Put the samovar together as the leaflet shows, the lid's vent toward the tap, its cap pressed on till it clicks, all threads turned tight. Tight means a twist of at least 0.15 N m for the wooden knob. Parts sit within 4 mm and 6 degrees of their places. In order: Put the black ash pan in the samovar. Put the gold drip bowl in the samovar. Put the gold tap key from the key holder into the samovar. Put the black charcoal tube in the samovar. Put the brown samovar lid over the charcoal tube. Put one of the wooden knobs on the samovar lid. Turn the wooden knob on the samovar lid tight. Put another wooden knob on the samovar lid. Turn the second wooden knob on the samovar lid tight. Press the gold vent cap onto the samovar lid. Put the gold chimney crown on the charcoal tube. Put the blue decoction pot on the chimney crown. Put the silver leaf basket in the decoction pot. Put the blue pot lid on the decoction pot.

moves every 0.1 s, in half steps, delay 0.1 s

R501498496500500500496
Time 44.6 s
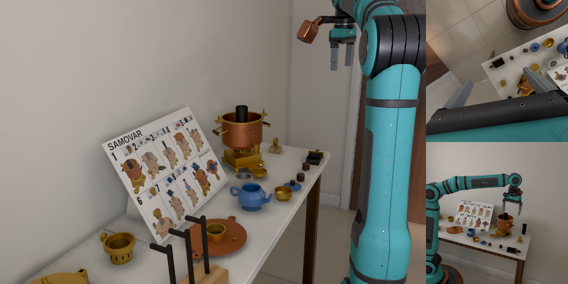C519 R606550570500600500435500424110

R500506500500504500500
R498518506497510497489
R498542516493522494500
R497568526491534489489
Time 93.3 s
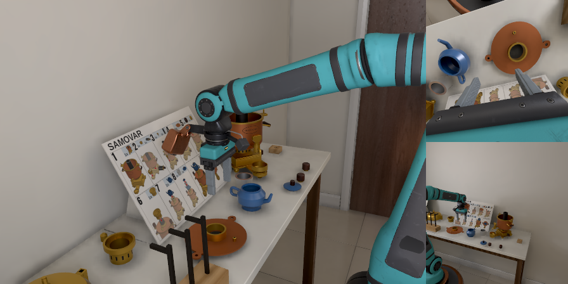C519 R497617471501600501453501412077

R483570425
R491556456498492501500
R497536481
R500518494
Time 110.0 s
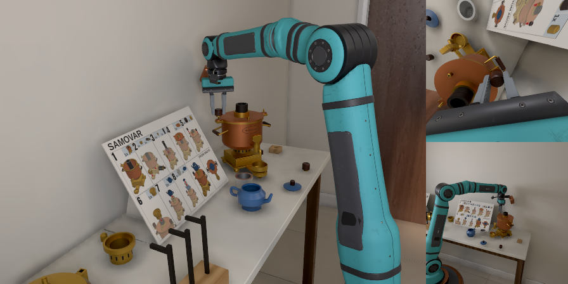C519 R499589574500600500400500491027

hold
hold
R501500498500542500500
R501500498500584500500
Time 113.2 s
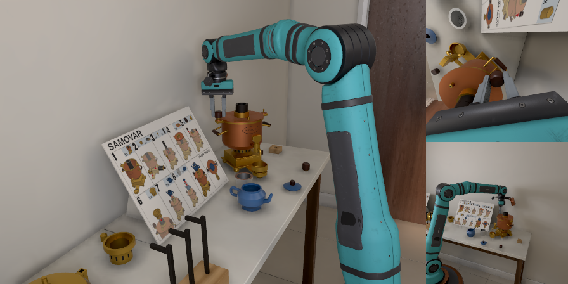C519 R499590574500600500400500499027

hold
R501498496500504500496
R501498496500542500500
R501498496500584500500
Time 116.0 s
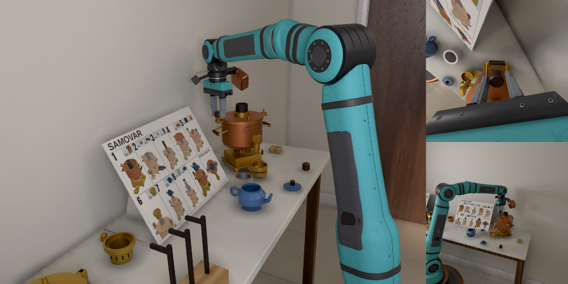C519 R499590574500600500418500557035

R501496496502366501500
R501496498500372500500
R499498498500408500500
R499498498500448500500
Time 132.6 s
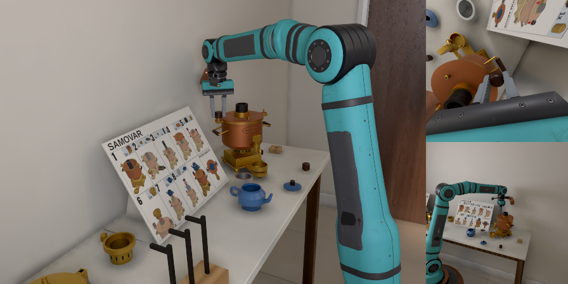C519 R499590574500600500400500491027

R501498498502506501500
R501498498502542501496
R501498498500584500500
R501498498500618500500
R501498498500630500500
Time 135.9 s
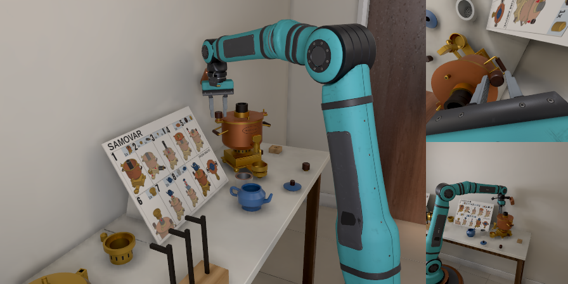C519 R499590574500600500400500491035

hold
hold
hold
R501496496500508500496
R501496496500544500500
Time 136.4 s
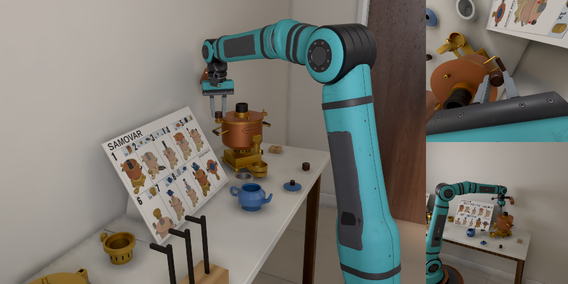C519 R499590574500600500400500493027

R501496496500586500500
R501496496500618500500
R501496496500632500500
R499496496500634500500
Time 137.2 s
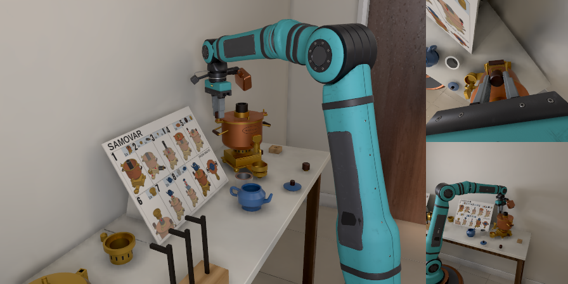C519 R499590574500600500466500594027

R499496498499636502500
R499496498499636502500
R499496498500628500510
R499496498500592500508
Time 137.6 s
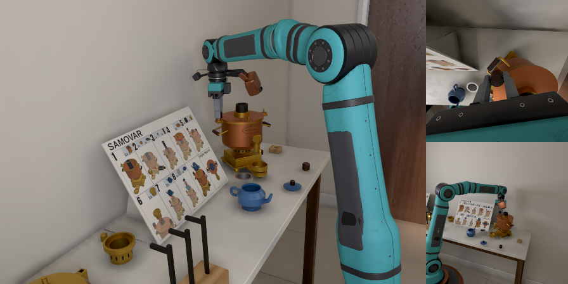C519 R499590574500600500541500591031

R499496498500552500500
R501498498
R501498498499496502500
R501498498500458500500
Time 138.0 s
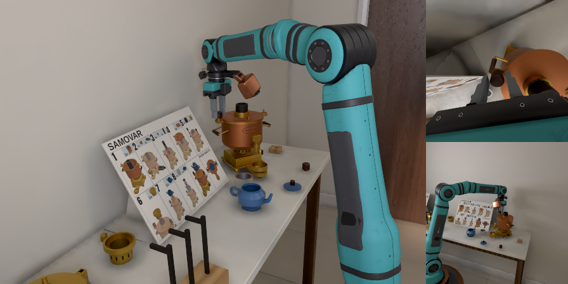C519 R499590574500600500559500581035

R501496498500416500500
R501496498500382500500
R501496498500368500500
R501498496500364500500
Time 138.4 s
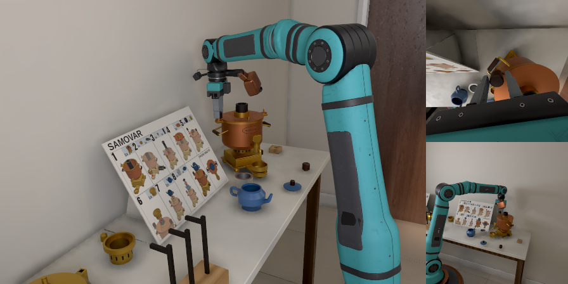C519 R499590574500600500500500600035

R501498496500366500500
R501498496502366501500
R501496498502366501500
R501496498502364501500
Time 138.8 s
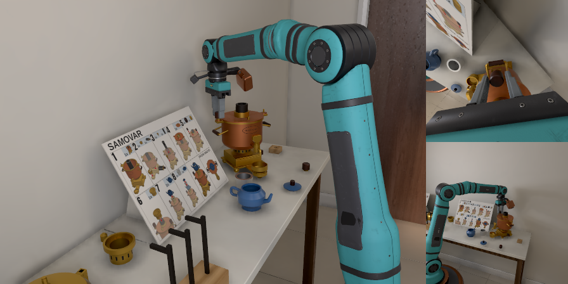C519 R499590574500600500431500572035

R499496496502364501500
R499498496500366500500
R501498496500374500500
R501496498500408500500
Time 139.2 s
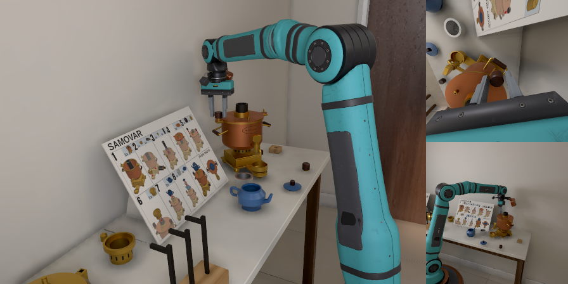C519 R499590574500600500401500513035

hold
hold
hold
R501498496502500501500
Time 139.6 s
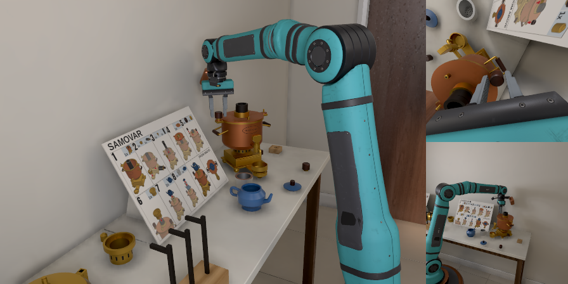C519 R499590574500600500400500491035

hold
hold
hold
R499498498500500500489
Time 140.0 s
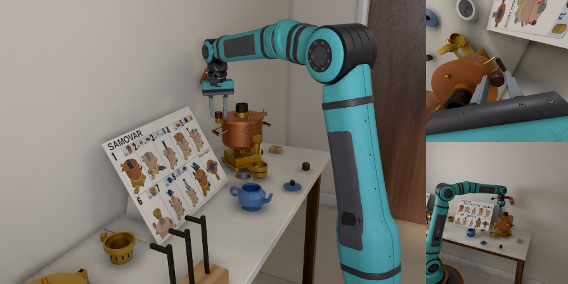C519 R499590574500600500400500491035

hold
hold
R501496498
R501496498500522500500
R501496498500564500496
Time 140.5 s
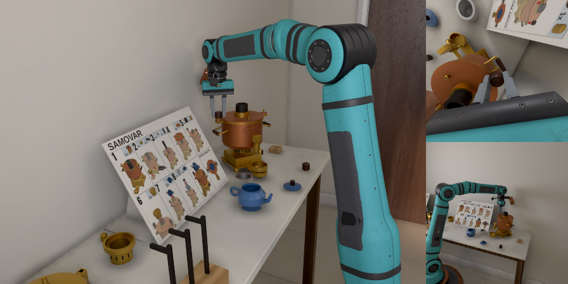C519 R499590574500600500400500493027

R501496498500604500500
R501496498500626500500
R501496498500632500500
R501496498500634500500
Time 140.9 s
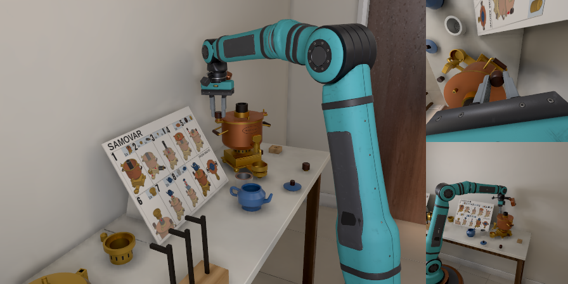C519 R499590574500600500411500545027

R501496498500634500500
R501496498500634500500
R501496498500634500500
R501496498500636500500
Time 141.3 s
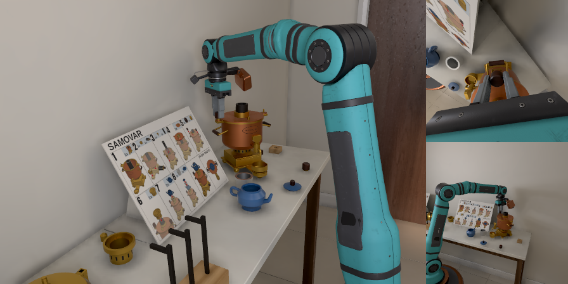C519 R499590574500600500476500597027

R501496498500636500500
R501496498500636500500
R501496498500612500510
R501496498500570500508
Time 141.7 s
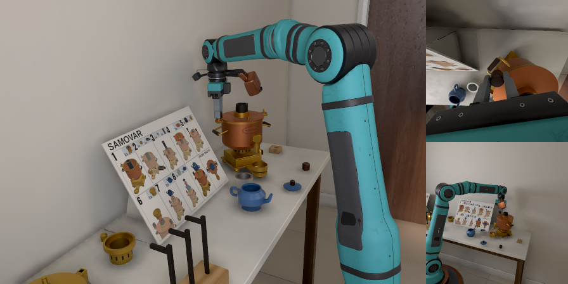C519 R499590574500600500549500587035

hold
R501498498500508500500
R501498498500478500500
R501498496500436500500
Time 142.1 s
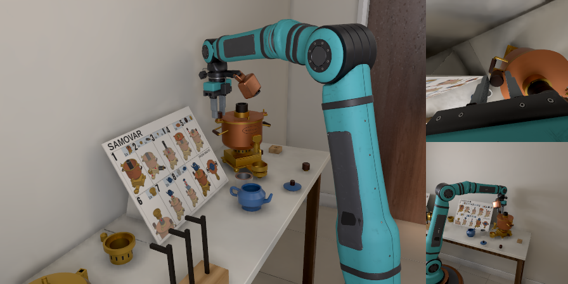C519 R499590574500600500559500581035

R499498496500396500500
R499496496500374500500
R499496498500366500500
R501496498502366501500
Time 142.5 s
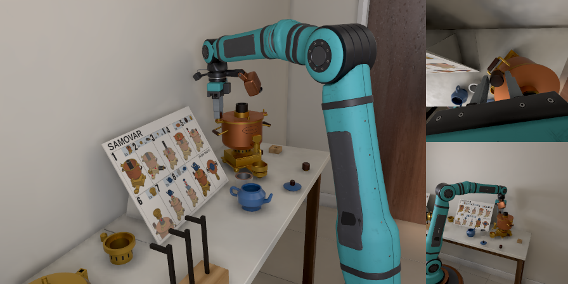C519 R499590574500600500510500600035

R501498498502364501500
R501498496502366501500
R501496496502364501500
R501496496502366501500
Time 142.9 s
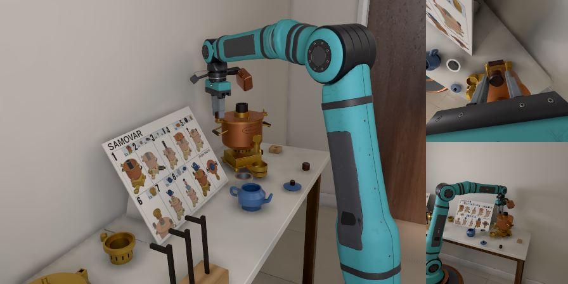C519 R499590574500600500438500578035

R501496498502366501500
R501498498500366500500
R501498498500388500500
R501498498500428500500
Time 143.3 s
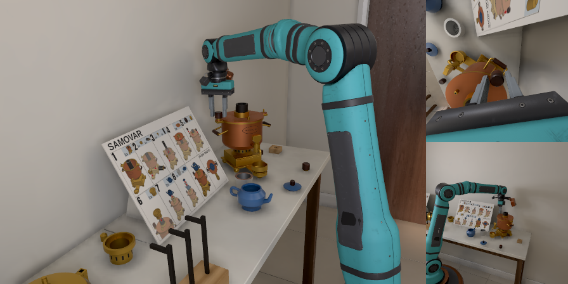C519 R499590574500600500400500505035

hold
hold
R501496496500500500489
hold
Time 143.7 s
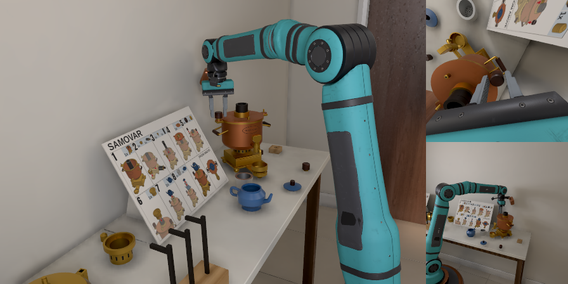C519 R499590574500600500400500491031

hold
hold
R501496496500524500496
R501496496500564500500
R501496496500604500500
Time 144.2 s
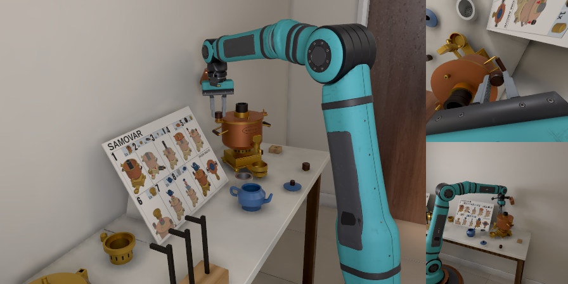C519 R499590574500600500400500502027

R501496496500626500500
R501496498500634500500
R499496498500636500500
R499496498500636500500
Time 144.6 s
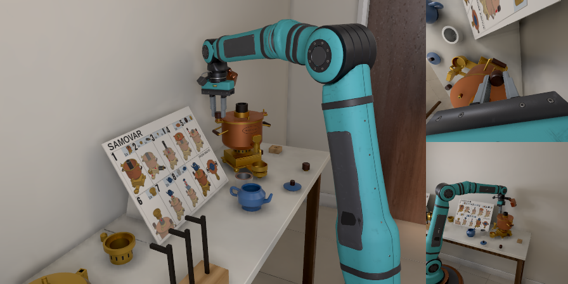C519 R499590574500600500420500561027

R499496498500636500500
R501498498500636500500
R501498498500636500500
R501498498500636500500
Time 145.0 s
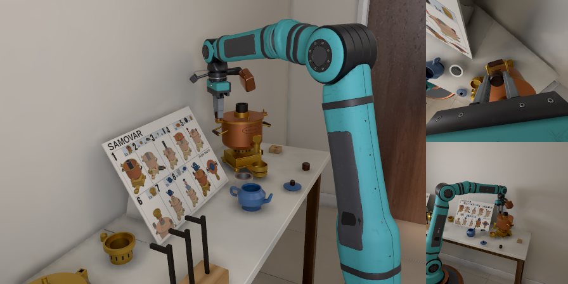C519 R499590574500600500495500600027

R501498498500636500500
R499498498500612500500
R501498498500572500500
hold
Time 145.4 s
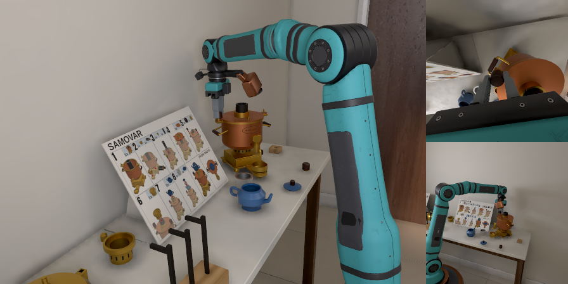C519 R499590574500600501553500585027

hold
hold
hold
R501496498500502500511
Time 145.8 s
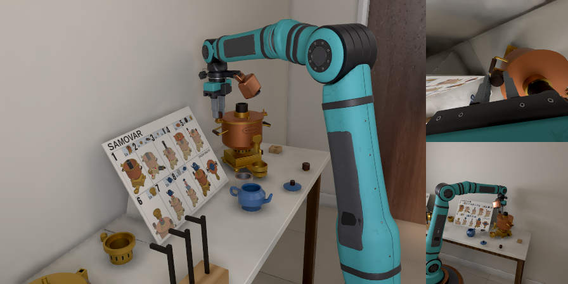C519 R499590574500600500560500580027

hold
hold
hold
hold
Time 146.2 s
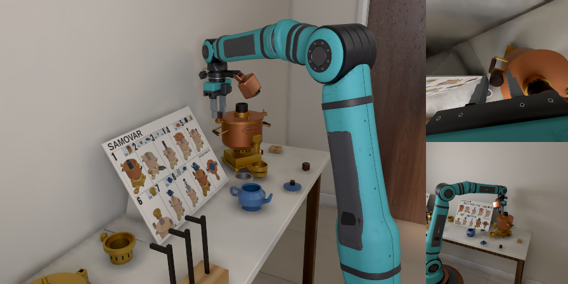C519 R499590574500600500560500580038

hold
R499480498
R501462496500498500500
R514436495500488500500
R531426492500474500500
R557434491500452500500
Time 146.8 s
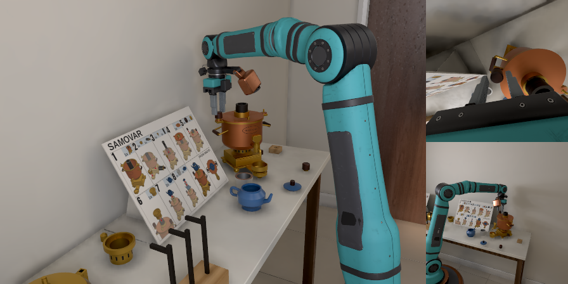C519 R500584574500600500558500582038

R578454488500434500503
R591472486500420500500
R597478485500416500500
R598484483502414499500
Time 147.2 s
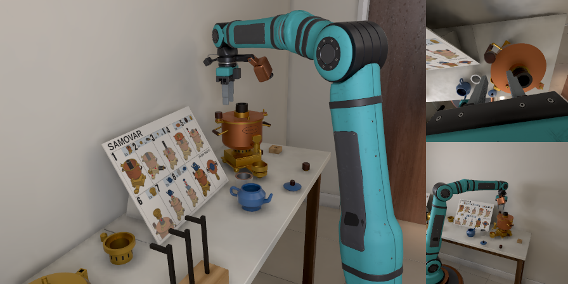C519 R512577572499600500525501597041

R599488486502414499500
R600498484502414499500
R599508486501414498503
R600524484501414498500
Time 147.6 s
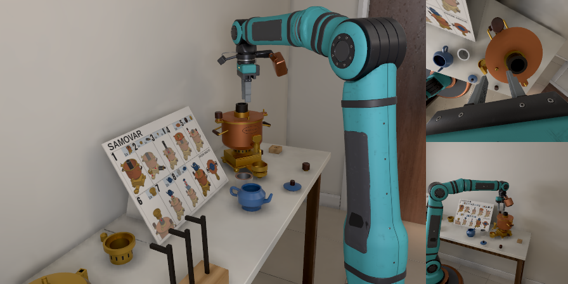C519 R528576570500600500476500597043

R599538486500414500500
R598556483500414500500
R597574485500416500500
R597594485502416499500
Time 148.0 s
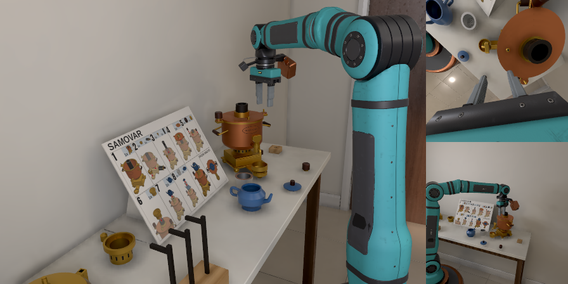C519 R546584568499600499429500570044

R597608485502418499503
R595616485502418499500
R594620484500418500500
R593620486500420500500
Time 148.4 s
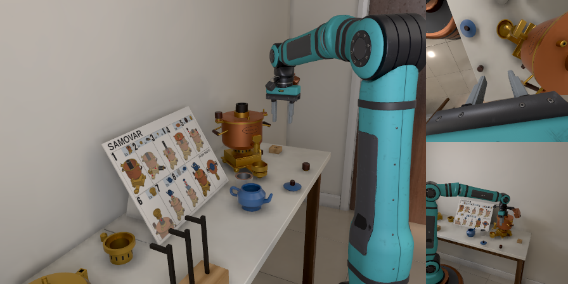C519 R562603566500600500405500530047

R591618486500422500500
R582612487502430499500
R568600488502440499500
R546580492502460499500
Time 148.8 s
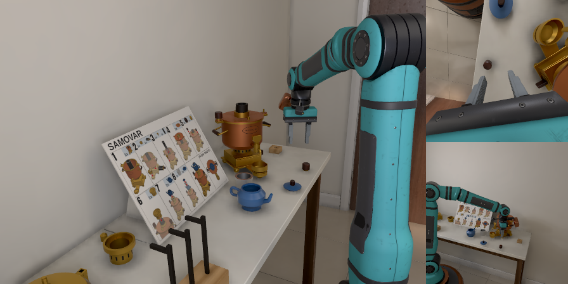C519 R574620564500600500400500493047

R526560495500478500500
R511534497
R503516497
hold
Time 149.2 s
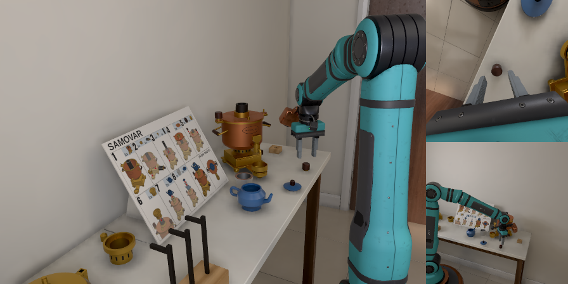C519 R579630564500600500402500479047

hold
hold
R501510498
R501524498502500499500
R501542496
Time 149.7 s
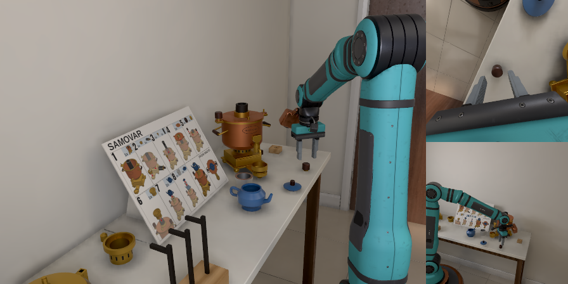C519 R579631564500600500402500479047

R499548496
R499542496
R499532498
hold
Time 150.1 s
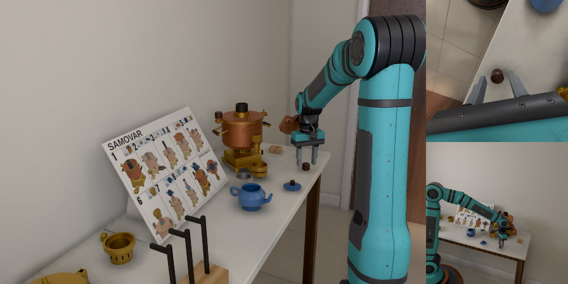C519 R579639564500600501402501479047

R501506498
hold
R501498498500500500477
hold
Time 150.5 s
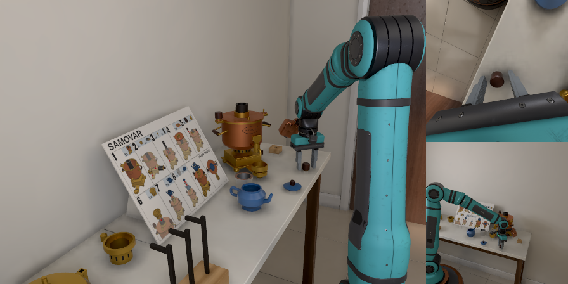C519 R579641563500600501402501479045

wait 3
R501496498500500500496
hold
hold
R501498498
hold
hold
R501478498
R501458498500496500500
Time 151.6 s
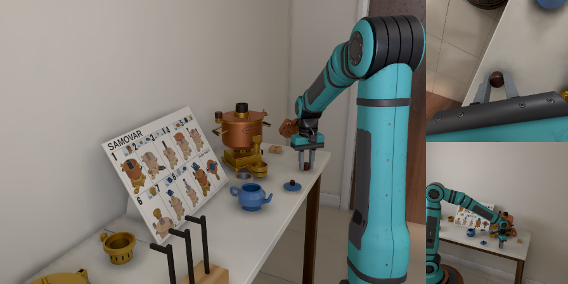C519 R579641563501600500402501479027

R509432496502478501500
R519418493500456500500
R529416491500434500500
R534420491500420500500
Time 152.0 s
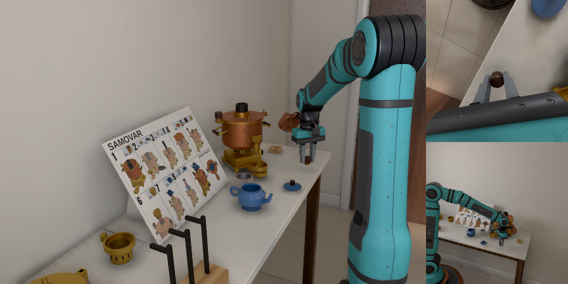C519 R581629563500600501408501461027

R529428493500414500500
R519430499500412500500
R499430510500412500500
R480430521498412499500
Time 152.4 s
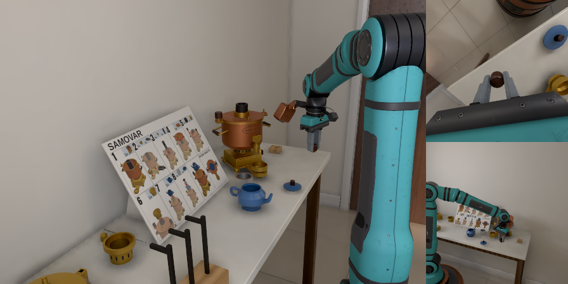C519 R585619563500600501433501426027

R453430535498412499500
R436430545500412500500
R422430551500410500500
R419430552500410500500
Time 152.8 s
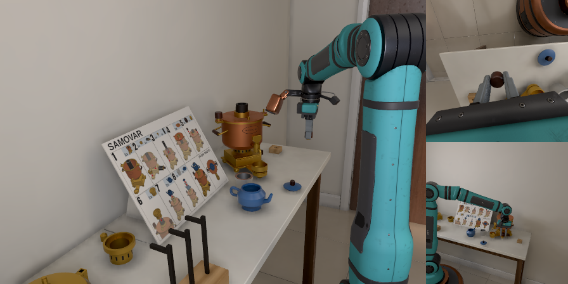C519 R578608569500600501477501403027

R417432554500410500500
R419430554500412500500
R419430552500412500500
R419430552500412500500
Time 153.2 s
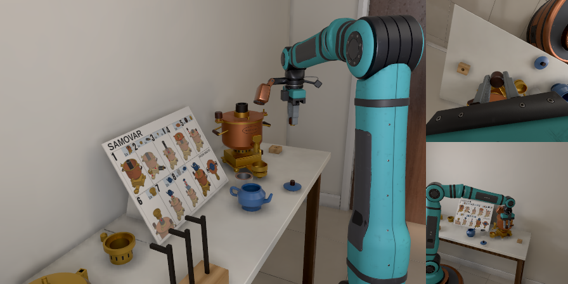C519 R564597578500600501528500404027

R417430552499410502500
R419432552499412502500
R422440551500414500500
R430454545500424500500
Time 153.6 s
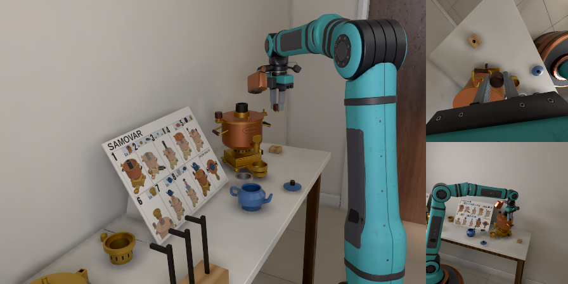C519 R549585588499600500575500434027

R450482532500444500500
R472508517500468500500
R490518506
R496514499
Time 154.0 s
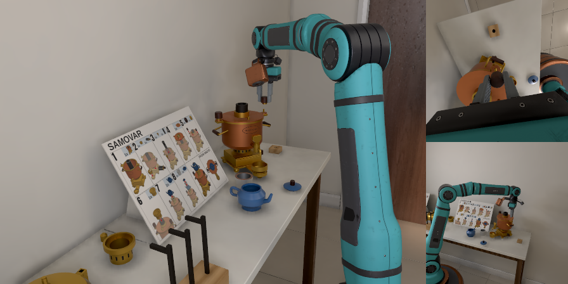C519 R543584592500600499589500455027

R499504498502500501500
hold
hold
hold
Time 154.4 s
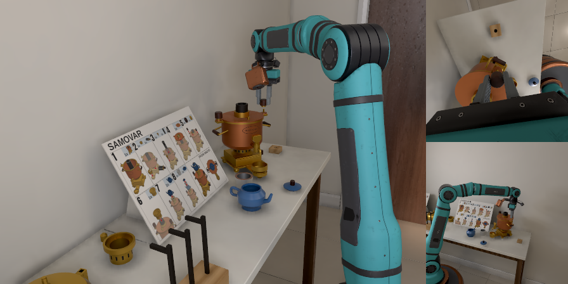C519 R543585592499600500589501455027

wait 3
R501502498
R501506498
R501512498
R501514498
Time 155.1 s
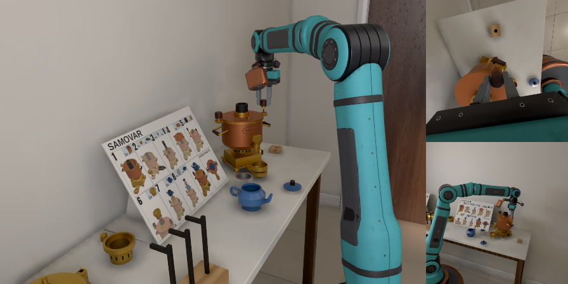C519 R543586592499600500589501455027

R501516498
R501516498
R501514498
R501512496
